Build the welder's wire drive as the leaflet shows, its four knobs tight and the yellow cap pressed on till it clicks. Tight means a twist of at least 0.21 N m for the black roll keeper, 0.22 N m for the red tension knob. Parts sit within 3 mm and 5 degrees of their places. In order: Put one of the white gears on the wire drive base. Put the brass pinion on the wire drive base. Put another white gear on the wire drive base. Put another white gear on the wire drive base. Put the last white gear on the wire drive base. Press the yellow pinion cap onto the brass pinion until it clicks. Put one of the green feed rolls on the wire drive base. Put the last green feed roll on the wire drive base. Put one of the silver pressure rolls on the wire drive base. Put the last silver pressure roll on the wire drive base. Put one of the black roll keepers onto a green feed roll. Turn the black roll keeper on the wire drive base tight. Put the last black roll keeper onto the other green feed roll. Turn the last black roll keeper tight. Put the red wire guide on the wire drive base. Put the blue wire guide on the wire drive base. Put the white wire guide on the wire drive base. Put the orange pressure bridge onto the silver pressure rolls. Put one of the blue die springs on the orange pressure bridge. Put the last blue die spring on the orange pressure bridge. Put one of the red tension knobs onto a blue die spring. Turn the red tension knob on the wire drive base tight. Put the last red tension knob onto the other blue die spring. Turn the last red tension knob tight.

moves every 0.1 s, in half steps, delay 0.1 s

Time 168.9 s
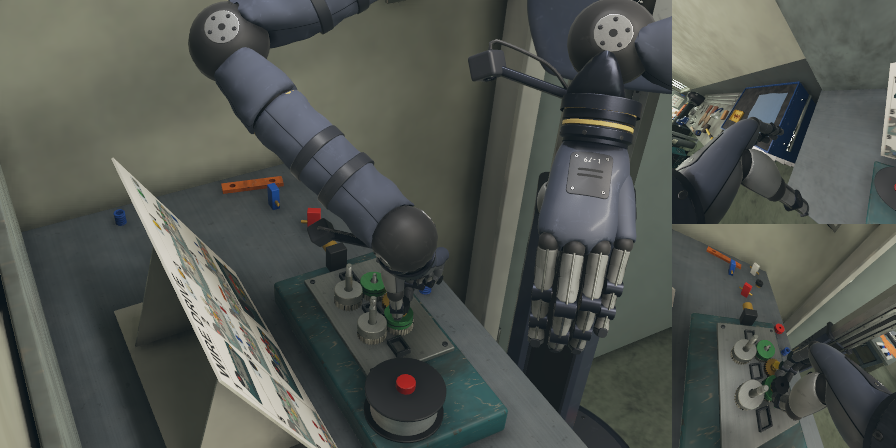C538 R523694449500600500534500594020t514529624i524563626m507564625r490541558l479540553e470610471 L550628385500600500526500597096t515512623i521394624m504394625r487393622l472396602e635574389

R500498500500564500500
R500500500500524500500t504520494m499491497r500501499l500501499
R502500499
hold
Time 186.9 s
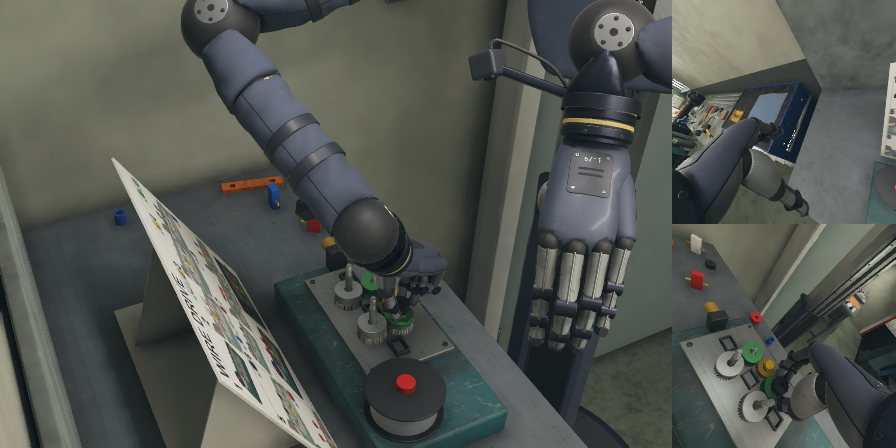C538 R523694449500600499562500579024t508527624i524566626m506567626r490541557l478541552e467608479 L550628385500600500526500597096t515512623i521394624m504394625r487393622l472396602e635574389

R502500499500424500500t505498501l500499503e523508444
R502500499501442502500t505507501i499494500m500494500r500500507l500499506
R502500499501472502500t503508500i499494500
R501500502500496500500t502508500i499494500m500494500
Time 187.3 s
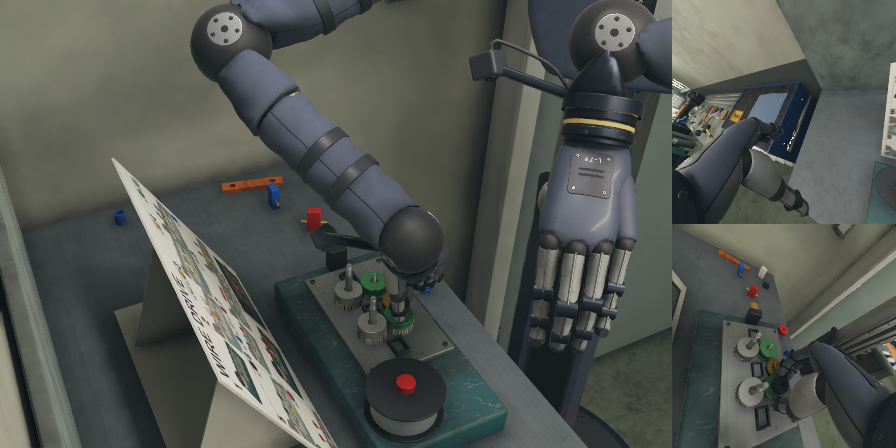C538 R524694449500600500516500599025t514527625i524567626m506567626r490540564l478539557e471610469 L550628385500600500526500597096t515512623i521394624m504394625r487393622l472396602e635574389

R499500503500504500500t501502499i500499499
R499500503500504500500t502518494i499491497m500492496r500500499l501500499
R500500500500504500500t504535485i498483494m500485492r500500497l501500497
R500498500500516500500t506542480i497480493m499482491
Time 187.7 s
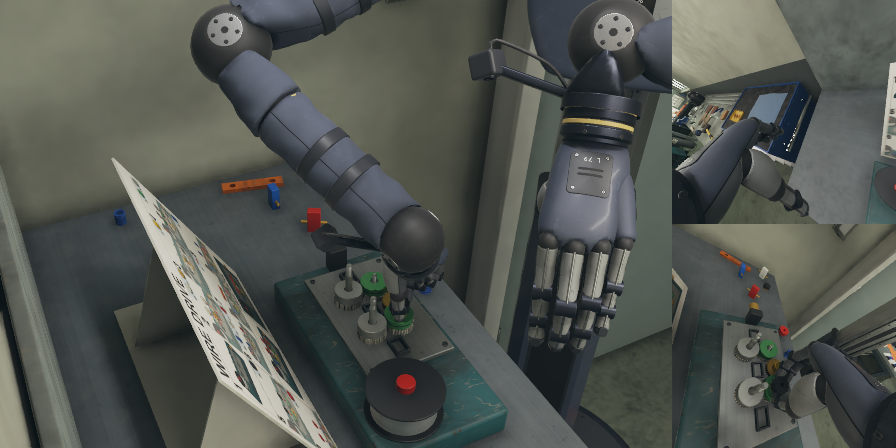C538 R523694449500600499517500599021t514528625i524564625m506564626r490541566l478539559e471610469 L550628385500600500526500597096t515512623i521394624m504394625r487393622l472396602e635574389

R500498500500534500500t507544477i496479492m499480490r500500497l501500497
R501498502500546500500t506537483i497482493m499483492r500500497
R501498502500550500500t508535484i497483494l500500498
R503498501500550500500t511539481i497482493m498481491r500500497l500500498
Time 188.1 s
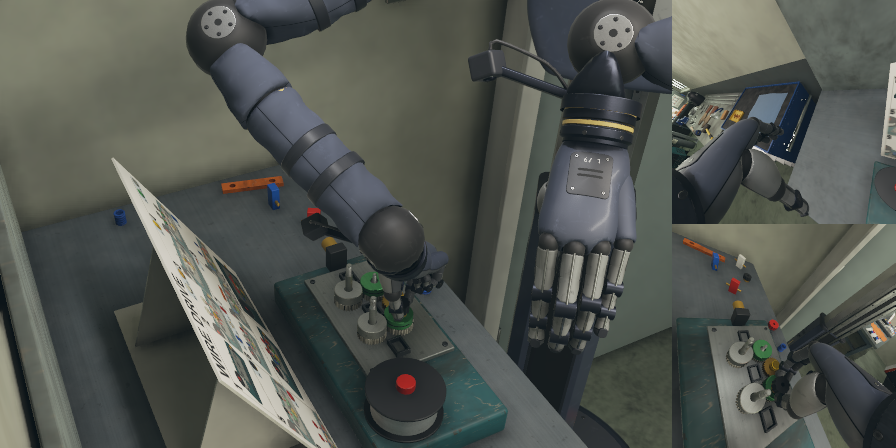C538 R523694449500600500541500591018t510530624i524562625m507564625r490540561l479539555e469610473 L550628385500600500526500597096t515512623i521394624m504394625r487393622l472396602e635574389

R504498500499550498500t514543478i496481492m498478489l500500498
R504498499499540498500t516543478r500501497l500501498
Rt518542478l500501498
R506496498498506501500t520542478i495481492m505482491r499501498
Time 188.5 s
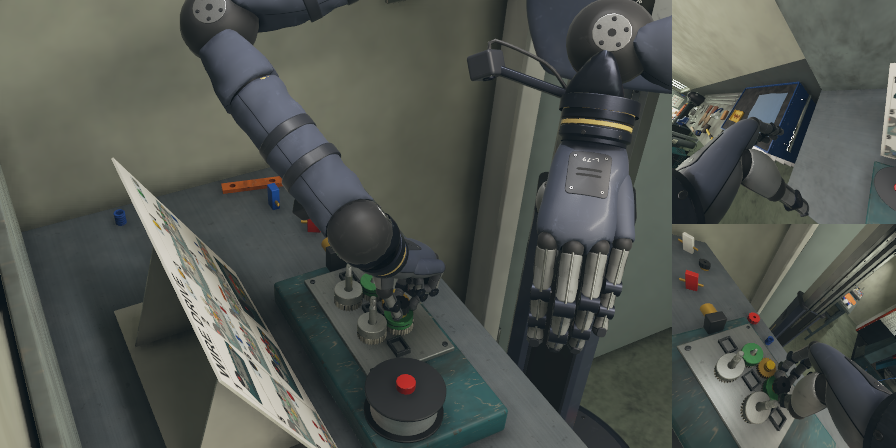C538 R523695450500600500565500576014t505532623i525561625m500562624r490541559l479540553e467608480 L549628385500600500526500597096t515512623i521394624m504394625r487393622l472396602e635574389

hold
Rt520541478i495479491r499501499l500501499
R499498503500500500500t509523492i499488496m499490496r500501500
R497498503500496500500t497501499i501498499m496498499r501500500l500500501
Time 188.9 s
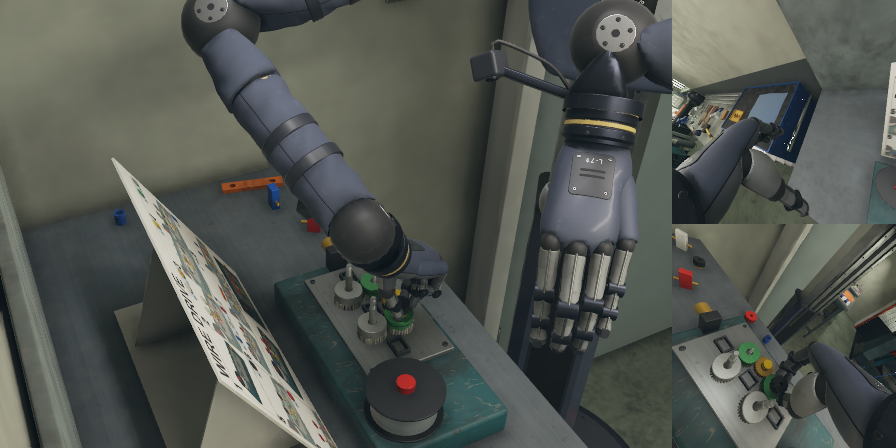C538 R524695449500600500567500574016t509532624i523564625m508562625r490542557l478541551e467608481 L550628385500600500526500597096t515512623i521394624m504394625r487393622l472396602e635574389

R497498503500494500500t497499499i501500499m496501500l500499501
R499498503500492500500t498498500i500502500m496503500
R500498500500492500500t500498500i500503500m497504500
R500498500500492500500t503492500i500507500m499508500r500499502l501500501
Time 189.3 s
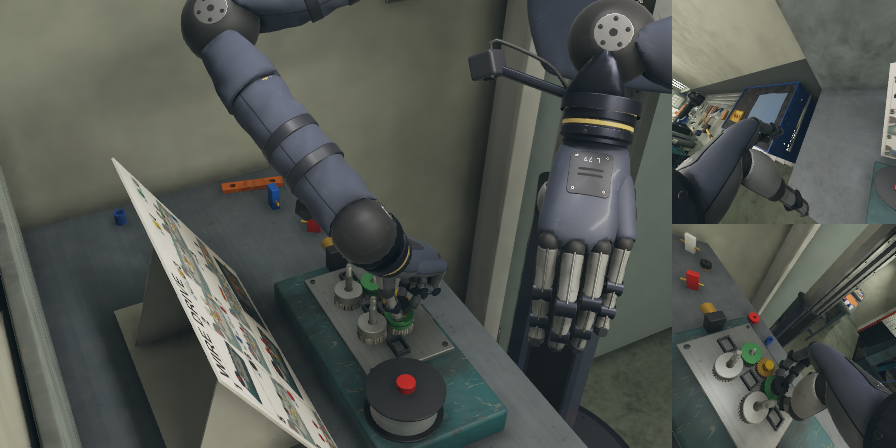C538 R523694449500600500563500577021t505529623i525565625m502564625r491542557l478540552e467608480 L550628385500600500526500597096t515512623i521394624m504394625r487393622l472396602e635574389

R500500500500494500500t506493500i500505500m502506500r499500504l500500503
Rt507495500i499503500m504504500r499499503l500499503
Rt506499501
Rm502500500r500500502l501498503
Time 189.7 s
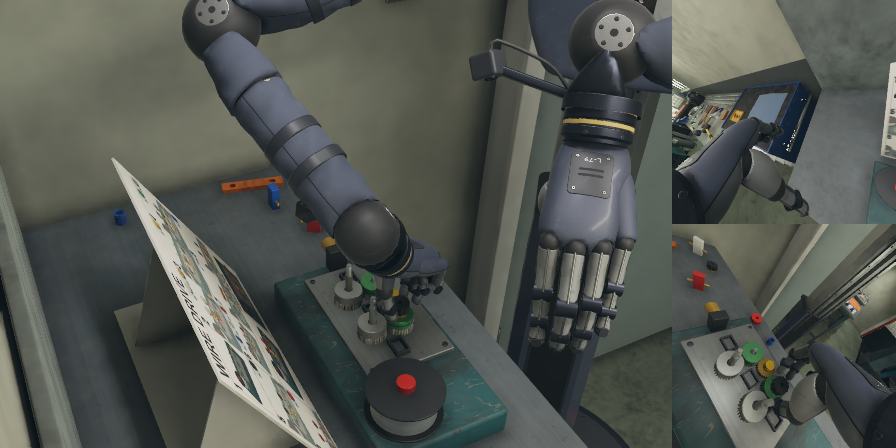C538 R523694449500600500561500579034t512522623i524570625m504571625r490541561l478540555e467609479 L550628385500600500526500597096t515512623i521394624m504394625r487393622l472396602e635574389

Rr500500502
R500490500t501496500i500505500m501505500r500500502
R500472500r500500502l500500502
R498460507500498500500t501496500r500500502e488474509
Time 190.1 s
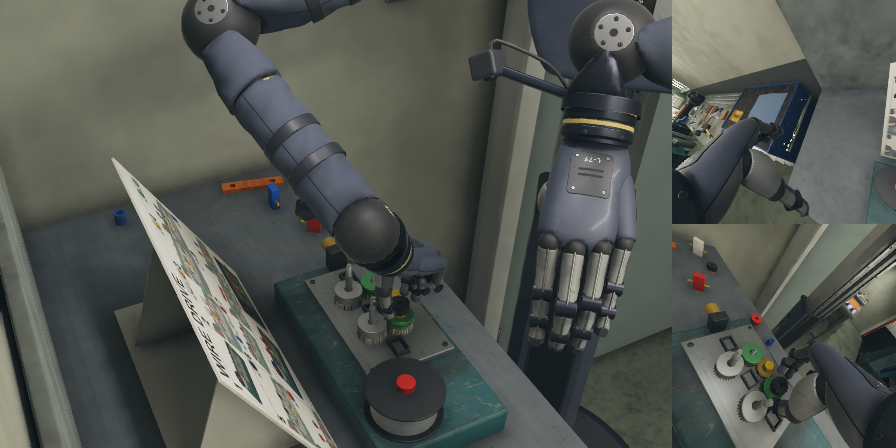C538 R523693449500600500561500579038t514520624i524573625m506573625r490540563l479538558e467608479 L550628385500600500526500597096t515512623i521394624m504394625r487393622l472396602e635574389

R496456523500496500500r500500502l500501501
R490462545500496500500r500500502l500501501
R481474567500494500500
R476486587500492500500
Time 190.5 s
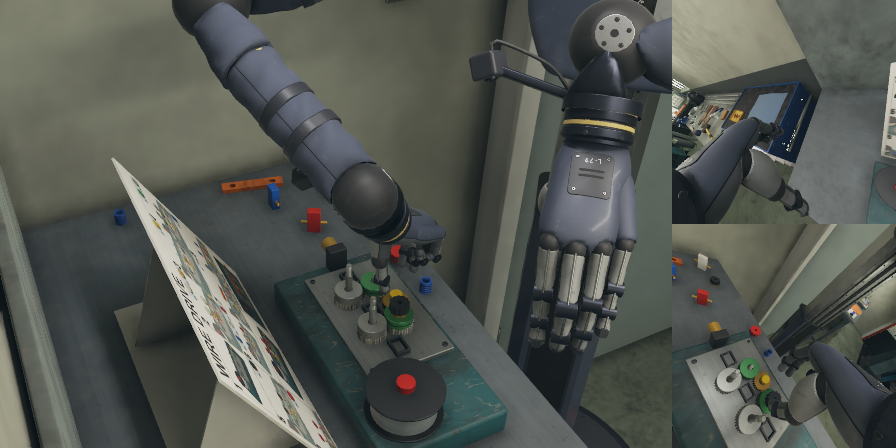C538 R522685454500600500559500581043t515518624i524575625m506576625r490540565l478539559e464603484 L550628385500600500526500597096t515512623i521394624m504394625r487393622l472396602e635574389

R474494598500490500500
R474500603500490500500
R474506603500490500500
R474510603502490499500
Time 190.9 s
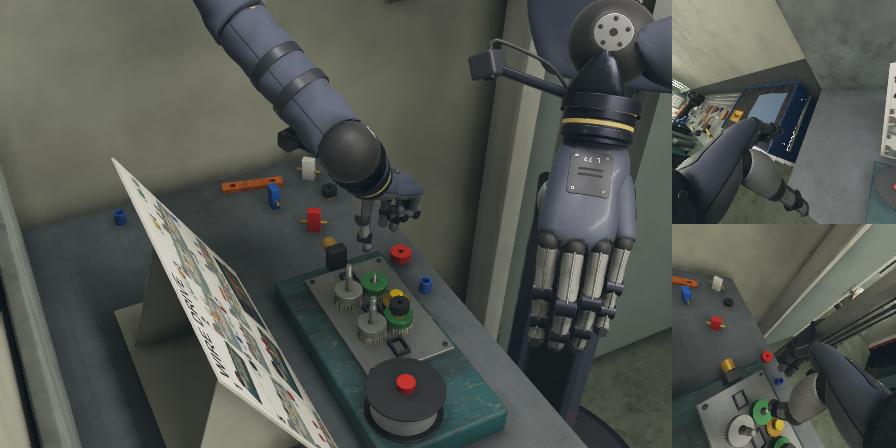C538 R516684477500600499553501585043t515518624i524575625m506576625r490540566l478539560e461596500 L550628385500600500526500597096t515512623i521394624m504394625r487393622l472396602e635574389

R474512603502488499500
R471514602500488500500
R471516602500490500500
R474520603501490502500
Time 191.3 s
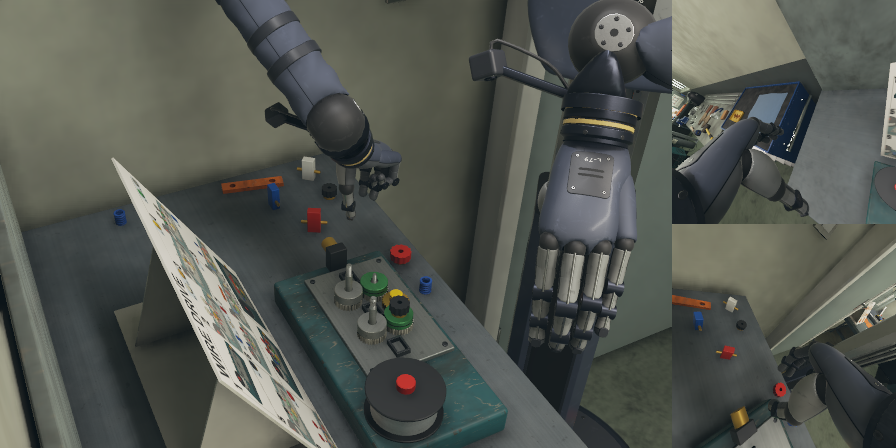C538 R510687498501600499546501589043t515518624i524575625m506576625r490540566l478539560e461587514 L550628385500600500526500597096t515512623i521394624m504394625r487393622l472396602e635574389

R476522602501490502500
R473522601500490500500
R472526599502490499500
R475530594502490499500
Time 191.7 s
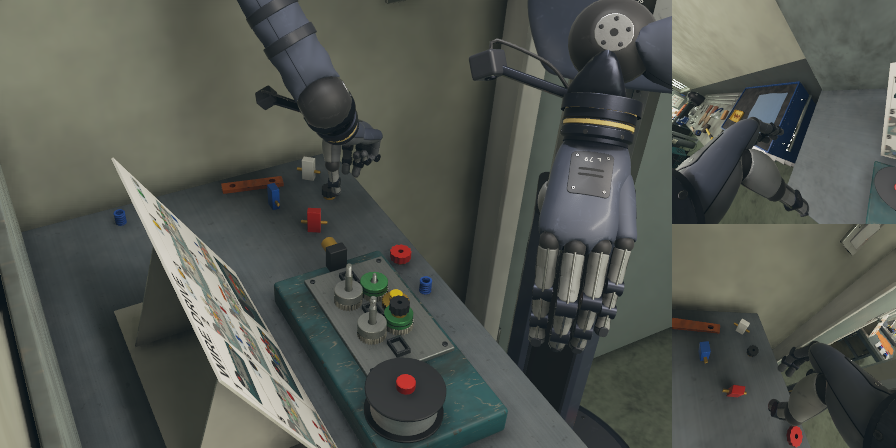C538 R504691520500600499539501592043t515518624i524575625m506576625r490540566l478539560e463579522 L550628385500600500526500597096t515512623i521394624m504394625r487393622l472396602e635574389

R477536589500492500500
R480538575500494500500
R487540555500494500500
R492536533
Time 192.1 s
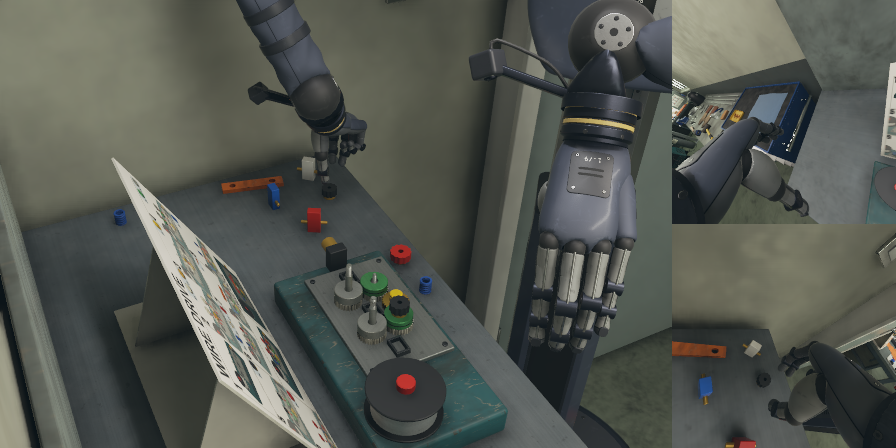C538 R499699537501600499534501594043t515518624i524576625m506576625r490540566l478539560e463579523 L550628385500600500526500597096t515512623i521394624m504394625r487393622l472396602e635574389

R496530517
R498520505
hold
hold
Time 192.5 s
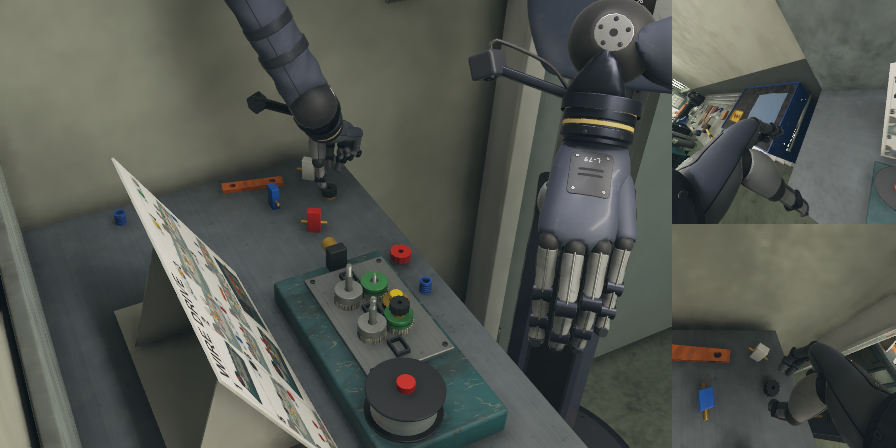C538 R498705541500600499533501594043t515518624i524576625m506576625r490540566l478539560e462585520 L550628385500600500526500597096t515512623i521394624m504394625r487393622l472396602e635574389

hold
R502512499t500502500
R502524499503500501500t500508499i500497500m500497500r500500499l501500499
R502528499t500503500i500499500m500499500r500499500l501500500
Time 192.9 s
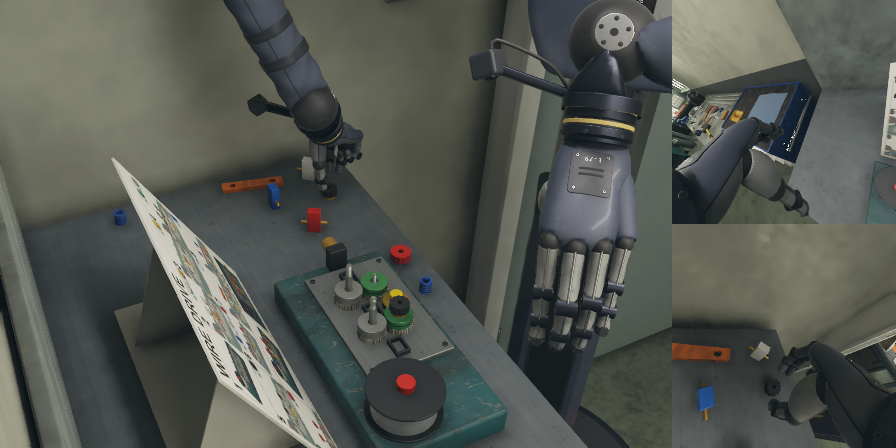C538 R498707541500600499533501594042t515519624i524575625m506576625r490540566l478539560e462586520 L550628385500600500526500597096t515512623i521394624m504394625r487393622l472396602e635574389

R502526499t500507499i500496500m500496500r500500498l501500498
R502522499t500498500i500499500m500499500r500500501l500500501
R503516501t500504500i500498500m500498500r500501500l500500499
R500508500t500499501i500498501m500498501r500500501l500500501
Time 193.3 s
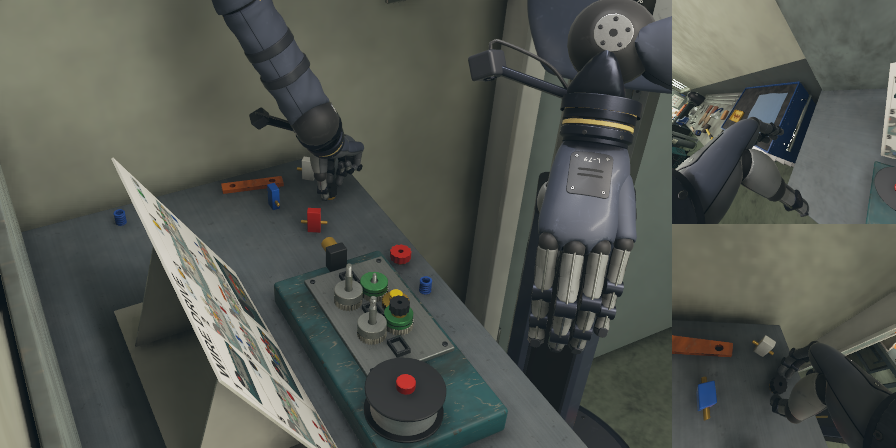C538 R499712541500600500533500594034t515523624i524572625m506573625r490540565l479539559e462592517 L550628385500600500526500597096t515512623i521394624m504394625r487393622l472396602e635574389

R500502500t500504500i500498500m500498500
Rt500499500
R500500500t500503500i500495500m500496500
Rt500503500m500496500
Ri500495500m500495500
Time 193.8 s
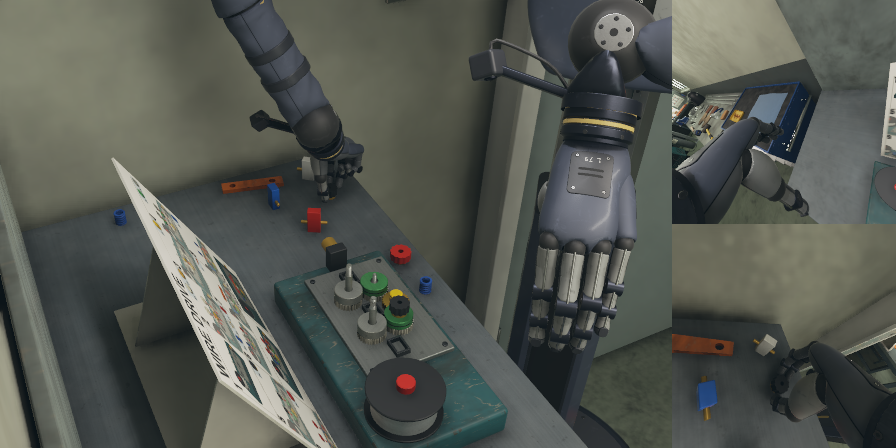C538 R499713541500600500533500594030t515525624i524570625m506570625r490540566l479539559e462593516 L550628385500600500526500597096t515512623i521394624m504394625r487393622l472396602e635574389

Rt500504500i500494500m500495500
Rt500499500i500499500m500495500
Rt500501500i500499500m501500500
Rt501508498i499497499m500498499r500500499l500500499
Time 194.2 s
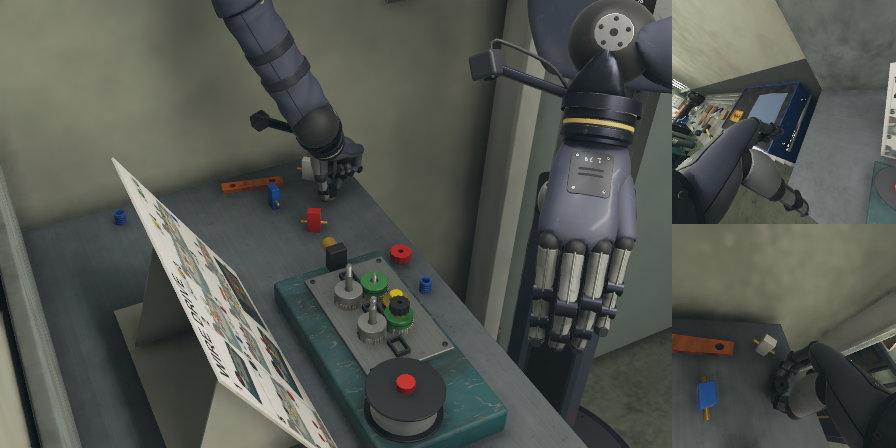C538 R499713541500600500533500594023t515527625i524565626m506565626r490540566l479539559e462593516 L550628385500600500526500597096t515512623i521394624m504394625r487393622l472396602e635574389

Rt501515496i499493498m500496498r500500497l500500497
Rt501512497i499494498l501500497
Rt501512497i499492498m500494498r500500497
Rr500500497l501501498
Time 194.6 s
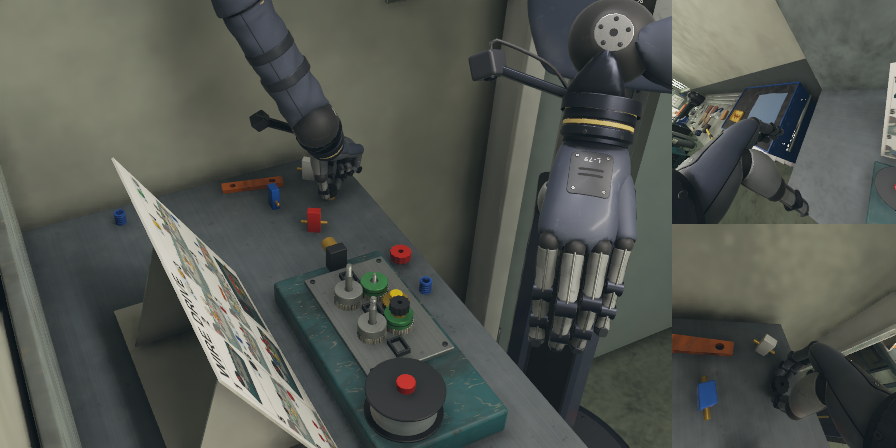C538 R499713541500600500533500594021t515529624i524564626m506565625r490540563l479539557e462593516 L550628385500600500526500597096t515512623i521394624m504394625r487393622l472396602e635574389

Rl501500498
Rt502513497m499494498r500500497l500500498
R500496500r500500497l500500498
R500480500l500500498
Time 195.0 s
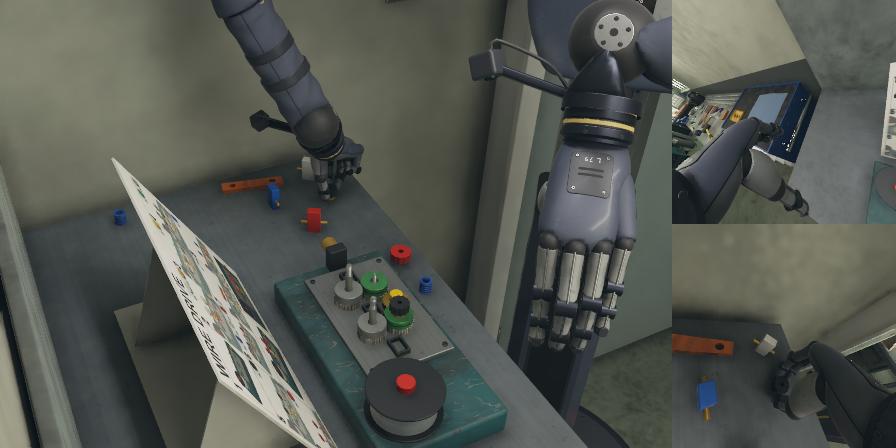C538 R499713541500600500533500594020t515529624i524564626m506564625r490540560l479539555e462593516 L550628385500600500526500597096t515512623i521394624m504394625r487393622l472396602e635574389

R501460497t502514496m500494497r500501498l500501498
R504446488500498500500i499492497r500501498
R509438473500494500500m500493497l500501499
R513438445500492500500t502516496r499501499l500501499
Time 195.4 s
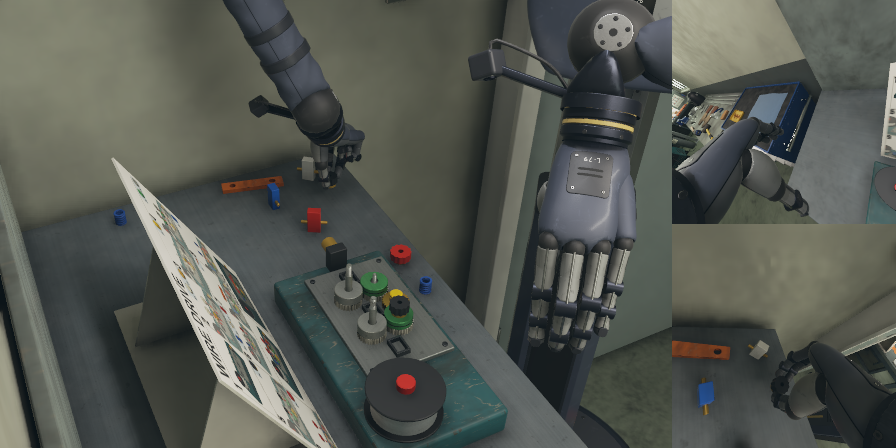C538 R499705540500600500532500595020t515529624i524564626m506564625r490541558l479540552e462586520 L550628385500600500526500597096t515512623i521394624m504394625r487393622l472396602e635574389

R518442420500488500500t502517495i498491498
R520450404500486500500r500501499l500501499
R524460396500484500500r500502499
R525466394500484500500
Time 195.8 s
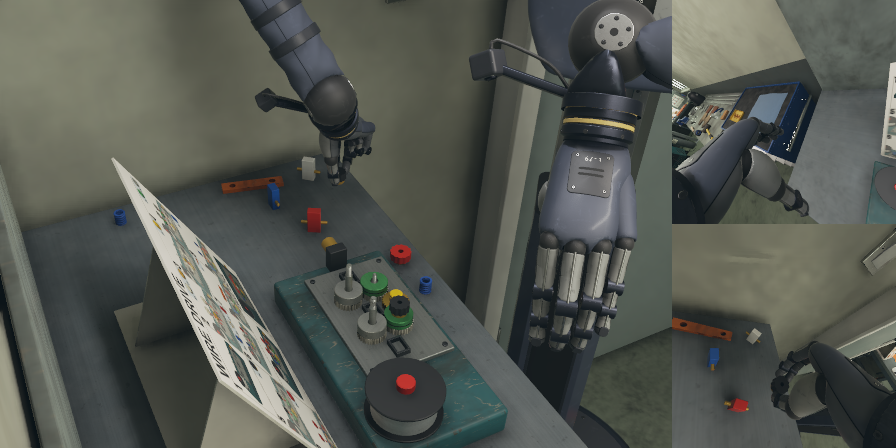C538 R503692522500600500523500597020t515529624i524564626m506564625r490542556l478542551e463580522 L550628385500600500526500597096t515512623i521394624m504394625r487393622l472396602e635574389

R524470392500484500500
R526474391501484502500e490552442
R525476389501484502500e491552428
R524480387500484500500e497550415
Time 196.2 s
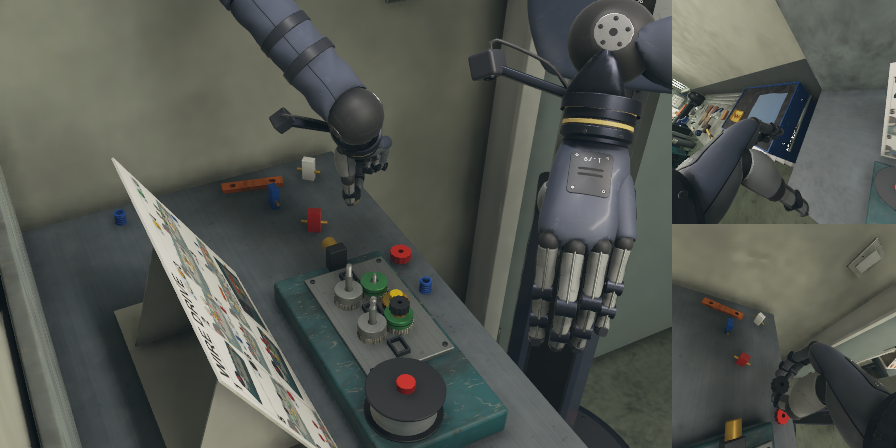C538 R508685499500600501511499599020t515529624i524564626m506564625r490543556l478542551e461589514 L550628385500600500526500597096t515512623i521394624m504394625r487393622l472396602e635574389

R525484389500484500500
R526492391498484501500
R523500401500486500500
R520514419500488500500
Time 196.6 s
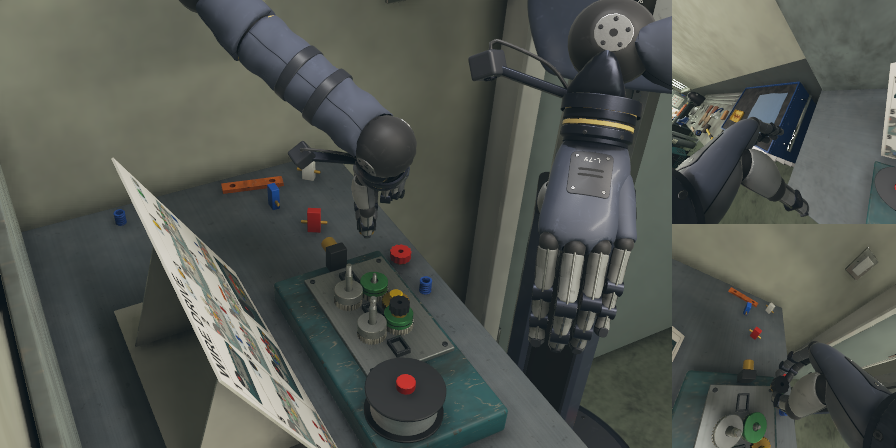C538 R513683479500600500501500600020t515529624i524564626m506564625r490543556l478542551e462599495 L550628385500600500526500597096t515512623i521394624m504394625r487393622l472396602e635574389

R515526440500490500500
R508530467
R504526488498498501500
R502514499
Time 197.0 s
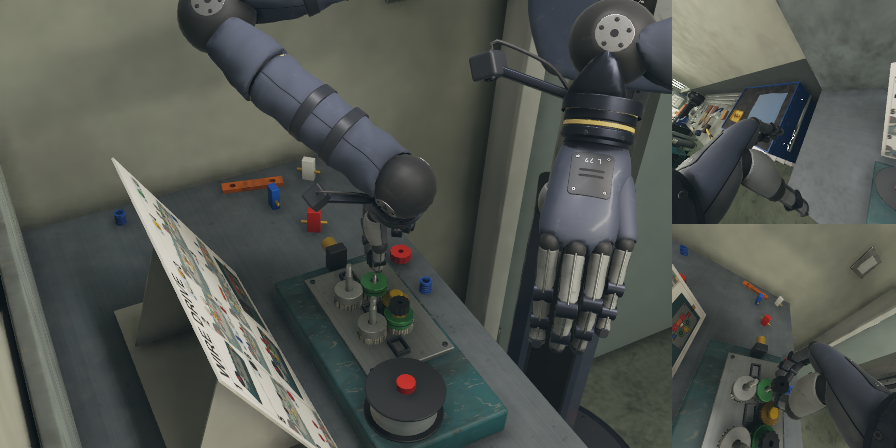C538 R516688465500600501494499600020t515529624i524564626m506564625r490543556l478542551e465606482 L550628385500600500526500597096t515512623i521394624m504394625r487393622l472396602e635574389

R501504502
hold
R500500500
hold
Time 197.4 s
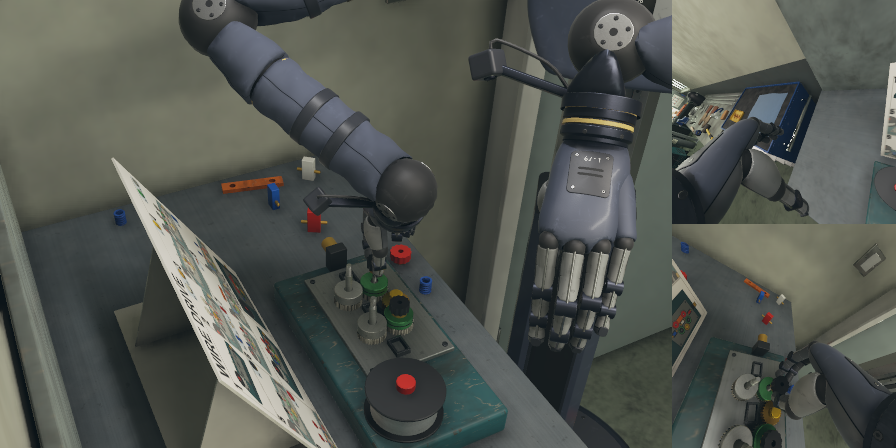C538 R516689465499600500494500600020t515529624i524564626m506564625r490543556l478542551e466607482 L550628385500600500526500597096t515512623i521394624m504394625r487393622l472396602e635574389

R498502501
R496506501
R497508503
R499510503
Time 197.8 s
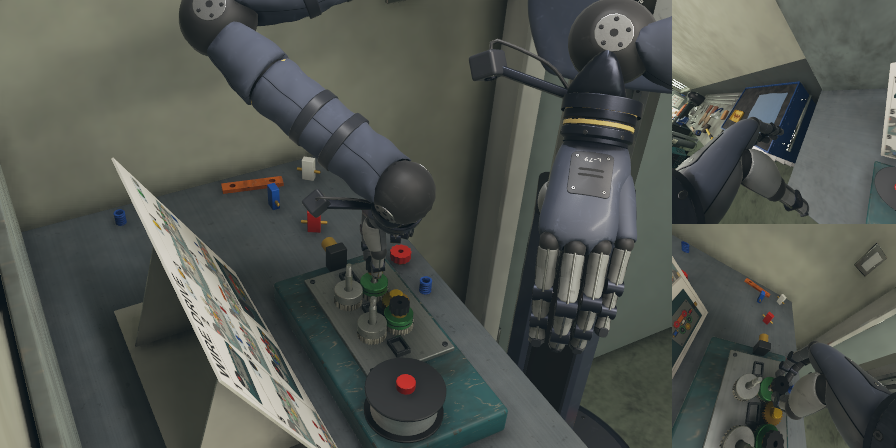C538 R516690465500600500494500600020t515529624i524564626m506564625r490543556l478542551e466607482 L550628385500600500526500597096t515512623i521394624m504394625r487393622l472396602e635574389

R500512500
R499512498
R500510500
R502510499
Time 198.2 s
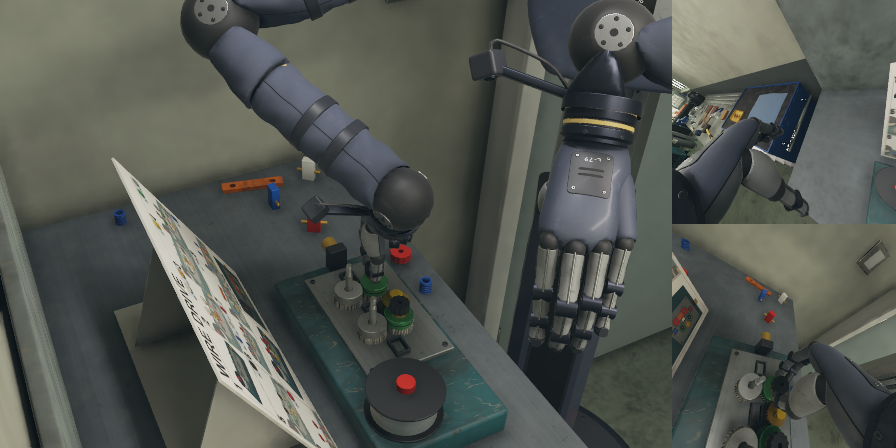C538 R515692465499600500494499600020t515529624i524564626m506564625r490543556l478542551e466608482 L550628385500600500526500597096t515512623i521394624m504394625r487393622l472396602e635574389

hold
R500502500
hold
hold
R500500500499544498500t502518494i498489496m500492497
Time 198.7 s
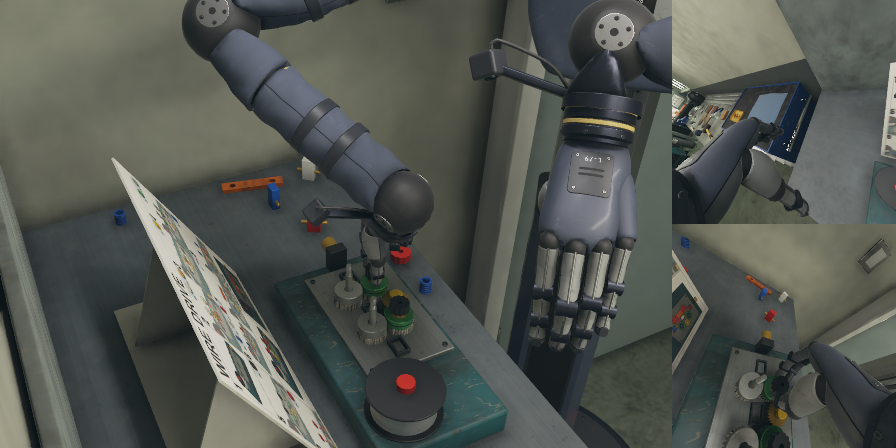C538 R516693465499600500494500600020t515529624i524564626m506564625r490543556l478542551e467609481 L550628385500600500526500597096t515512623i521394624m504394625r487393622l472396602e635574389

R500500500499588498500t502519494e481474550
R498500501499608498500
R498500501500602500500t502514496i499492498m500494498
R500500500500562500500t501505499i500497499m500498499
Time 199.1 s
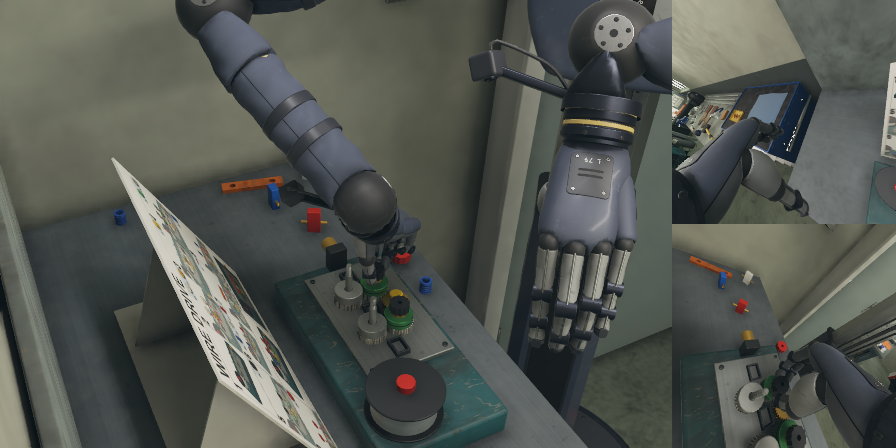C538 R515693465500600500544500590019t514530624i524564625m506564625r490543556l478542551e464605490 L550628385500600500526500597096t515512623i521394624m504394625r487393622l472396602e635574389

R500500500500512500500t501499500i500501500m500501500
R502500499499456498500t501498500i500503500m500502500
R502500499499412498500t501497500i500504500m500503500e513524441
R500500500500392500500t500497500i500503500m500503500
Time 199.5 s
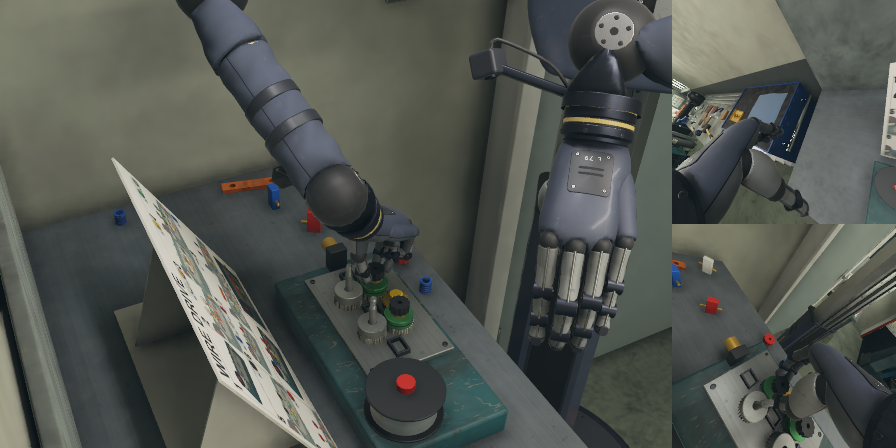C538 R515693466500600500562500578022t514528624i524565625m506566625r490543556l478542551e463604493 L550628385500600500526500597096t515512623i521394624m504394625r487393622l472396602e635574389

R500500500498388501500
R501500502498386501500i500502500r500499502l500499501
R503498501501386502500r500498506l501498505
R503500501501386502500t501500500r500499504l500499504e521516444
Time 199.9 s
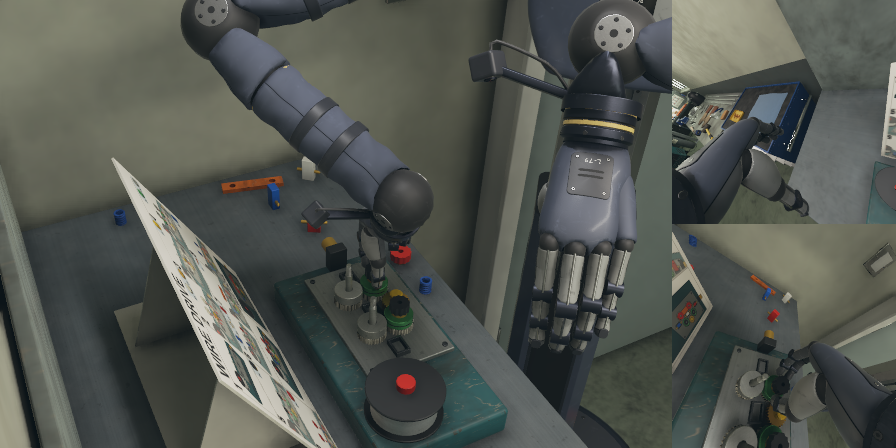C538 R515694465501600500480501598029t514525624i524569625m506569625r490543556l478542551e467609480 L550628385500600500526500597096t515512623i521394624m504394625r487393622l472396602e635574389

R502500499499386503500t501504500i499495500m500496500r500498508l501498507
R500500500499388503500t501505500e518494443
R500498500500396500500i500494500m500495500
R500498500500436500500t500499500i500495500m500495500
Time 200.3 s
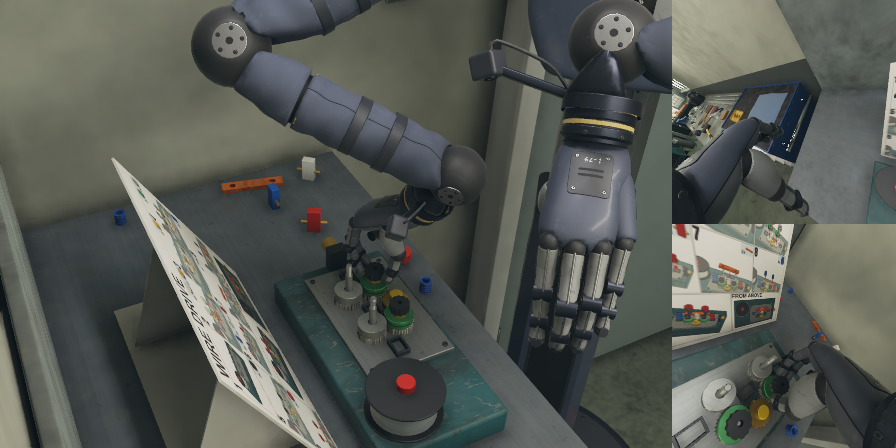C538 R516694466501600500414501551024t515527624i524566626m506566625r490540565l479539558e471611469 L550628385500600500526500597096t515512623i521394624m504394625r487393622l472396602e635574389

R501498504501486502500i500494500m501500500
R501500502501544502500t500508498i499497499m500498499r500500499
R502500499500588500500t501517496i499494498m500495498r500500497l500501498
R502500499500608500500t502520495i498492497m500492497l501500497
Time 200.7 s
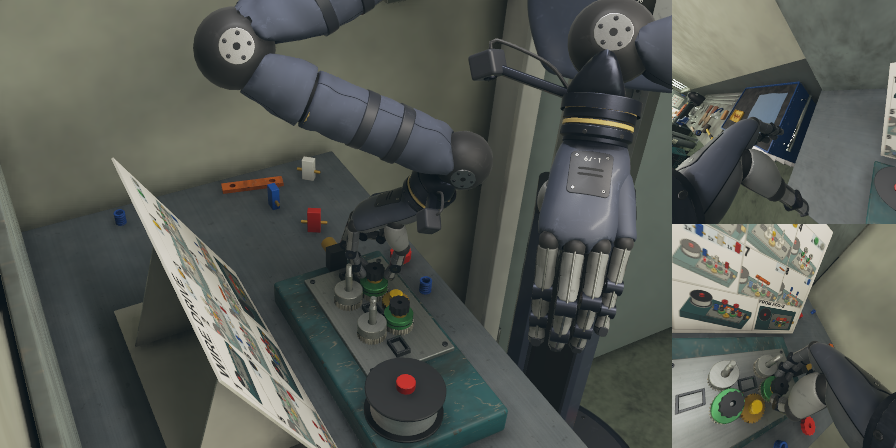C538 R515693466500600500408500538023t515526624i524563626m506565625r490540566l479539559e472610467 L550628385500600500526500597096t515512623i521394624m504394625r487393622l472396602e635574389

R501500502500610500500t502520494i498490496m500491496r500500497l501500497
R501500502500610500500r500500497l501501497
R501500502499612498500r500500497l501500497
R501500502501612497500r500500497l500500498
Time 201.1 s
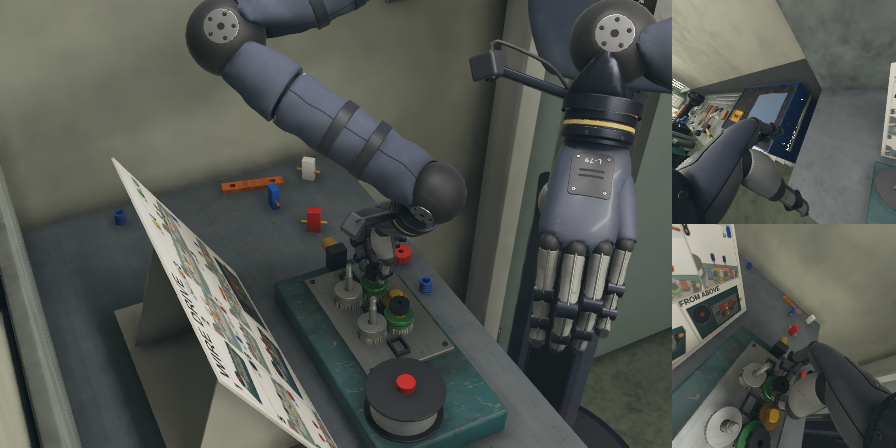C538 R516694465500600500463500593020t515529624i524564625m506564625r490540562l479539556e468609476 L550628385500600500526500597096t515512623i521394624m504394625r487393622l472396602e635574389

R501498502501610497500t502518494r500501497l500500498
R501498502500610500500
R501500502500602500500
R500498500500564500500t503519494r500501498l500501499
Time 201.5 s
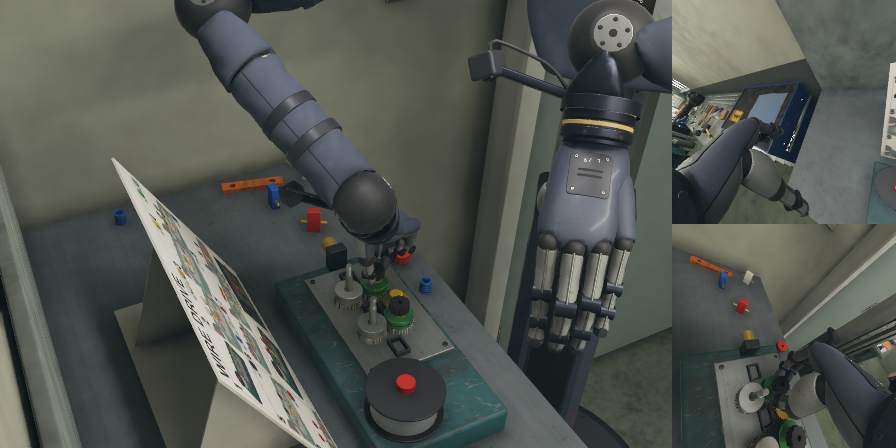C538 R515694466500600500543500590020t516529624i524563625m506564625r490540558l479539553e464604490 L550628385500600500526500597096t515512623i521394624m504394625r487393622l472396602e635574389

R500498500499524498500
hold
Rr499501499l500501499
hold
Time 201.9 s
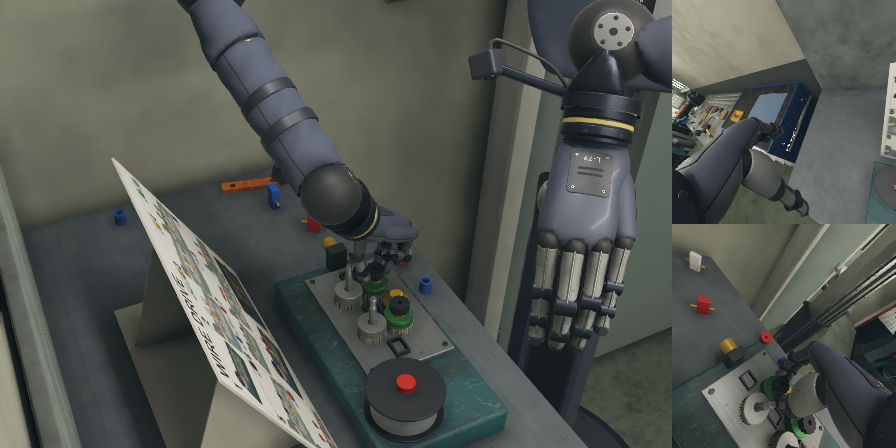C538 R515694466501600500568499574020t516529624i524564625m506564625r490541557l479540552e462601495 L550628385500600500526500597096t515512623i521394624m504394625r487393622l472396602e635574389

hold
R503498501
hold
hold
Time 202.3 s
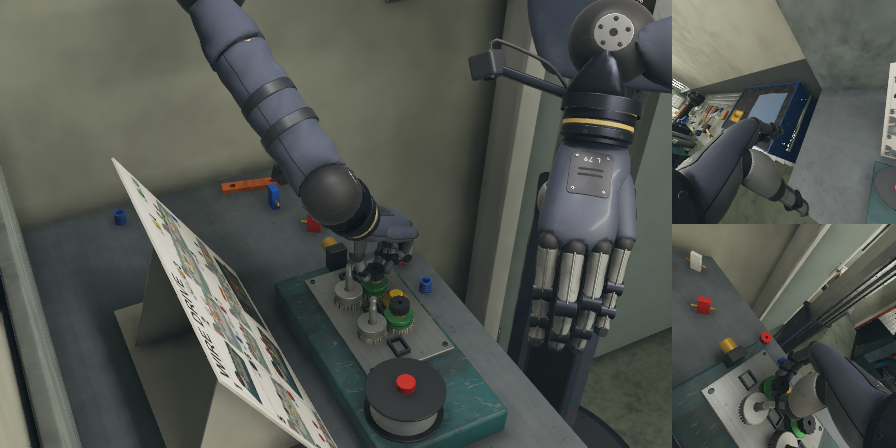C538 R515694466501600500567500574020t516529624i524564625m506564625r490542556l478541551e462601495 L550628385500600500526500597096t515512623i521394624m504394625r487393622l472396602e635574389

R503498501500498500500t501510498i499495499m500496499
R503498501500490500500t499500500i500499500m500499500
R503498501500452500500t500499500i500501500m500502500
R501498502500412500500t500498500i500503500m500503500
R500500500500392500500t500498500i500504500m500504500e517528429
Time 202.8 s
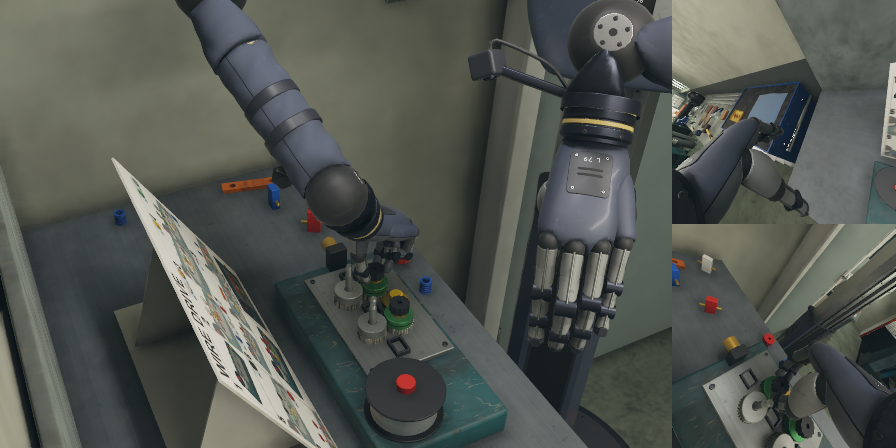C538 R516693466501600500556500583023t517527625i524564625m506565625r490542556l478541551e463603493 L550628385500600500526500597096t515512623i521394624m504394625r487393622l472396602e635574389

R502500499501388502500
R502498499499388503500
R500498500498388501500t499499500i500501500m500501500r500499502l500499502
R500500500500388500500i500501500r500499506l500499503
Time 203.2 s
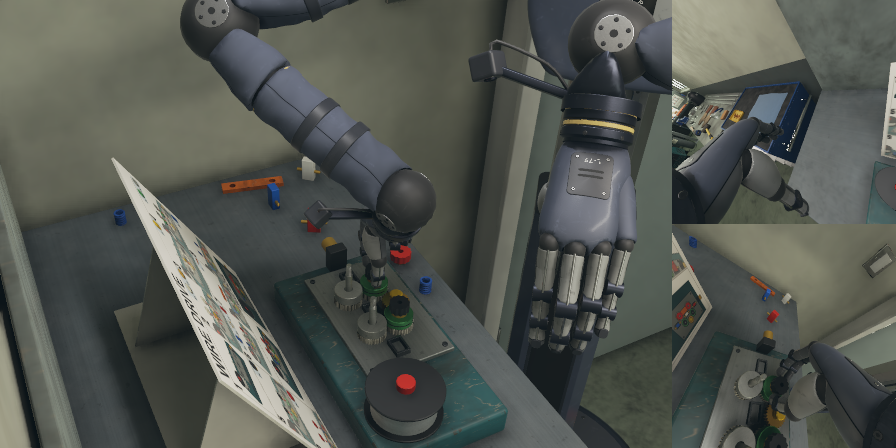C538 R516693466501600500479500598028t517525625i524568626m506568625r490542556l478541551e467609479 L550628385500600500526500597096t515512623i521394624m504394625r487393622l472396602e635574389

R500500500501388502500t498505500i500495500m500496500r500499509l501498508e520512453
R500500500499388503500t499506500m500495500
R500500500498396501500i500494500m500495500
R501500502500434500500t499500500m500498500
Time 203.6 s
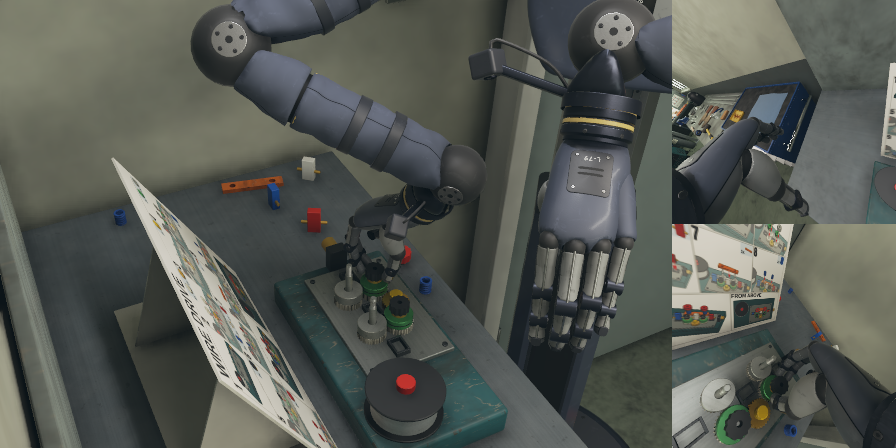C538 R516693466501600500414501552023t515527625i524565626m506566625r490541565l479539558e471611470 L550628385500600500526500597096t515512623i521394624m504394625r487393622l472396602e635574389

R500500500501484502500t500508498i499496499m500497499
R500500500501544502500t500516495i498492497m500494497r500500497l500500498
R500500500500588500500t501522493i498490496m499491496l501500497
R501500502500608500500r500500497
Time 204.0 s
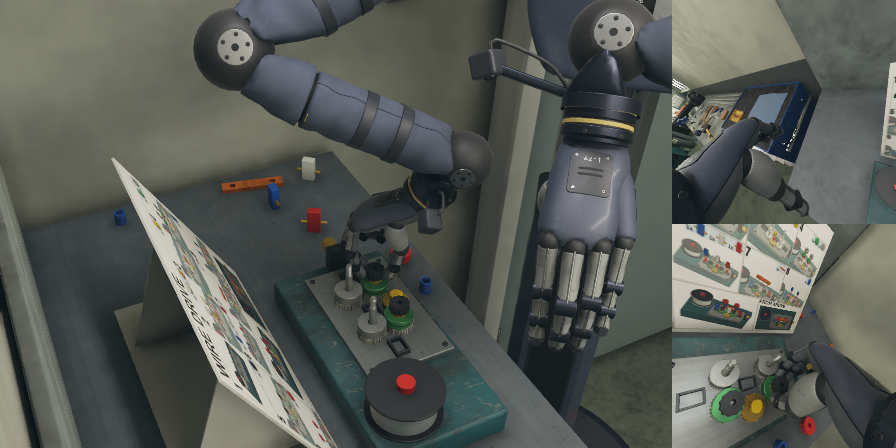C538 R516693466500600500405500530021t516528625i524564626m506565625r490541566l479539559e472612469 L550628385500600500526500597096t515512623i521394624m504394625r487393622l472396602e635574389

R501500502500612500500i499490497m500491497r500500497l501501497
R501500502500612500500t503520494
R501498502500612500500i498489497r500500497l500500498
R501498502499610498500r500501497l500500498e476472554
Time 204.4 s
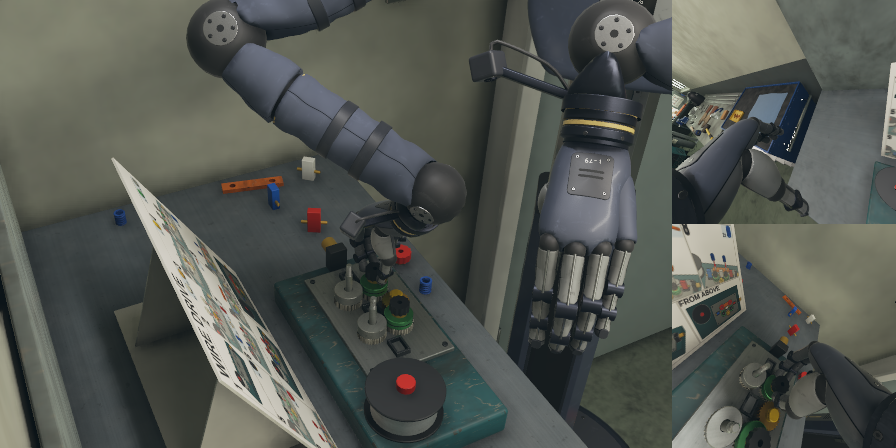C538 R516694465500600500463500593019t514529624i524563625m507564625r490541561l479540555e468610477 L550628385500600500526500597096t515512623i521394624m504394625r487393622l472396602e635574389

R501500502499610498500
R501500502499610498500t503521493i498490497m499491496r500501497l500501498
R501500502499602498500t502516496i499492498m499493498r500500498
R501498502500564500500t501505499i500497499m500498499r500499500l501500500
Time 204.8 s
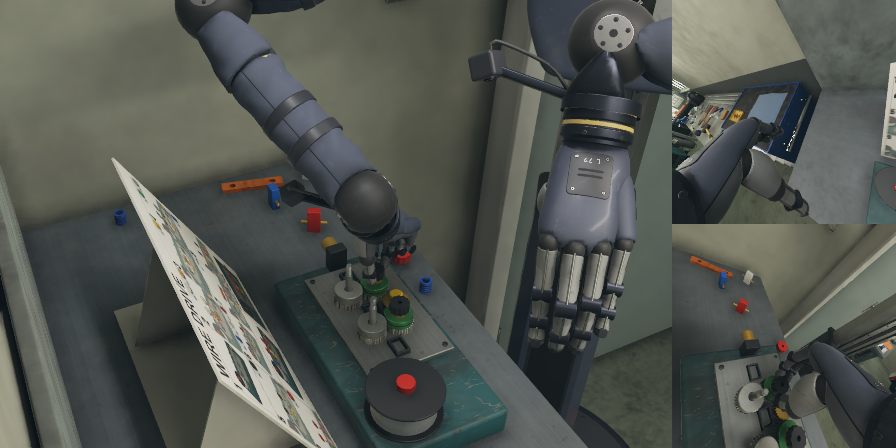C538 R516694466500600500543500590019t515529624i524563625m507564625r490541558l479540553e464605490 L550628385500600500526500597096t515512623i521394624m504394625r487393622l472396602e635574389

R503498501500514500500t500499500i500501500m501501500r500500502l500499501
R503500501499454498500t501498500i500503500m501502500
R502500499499410498500t501498500i500504500m500503500e513526441
R502500499500392500500t500497500i500505500m500505500
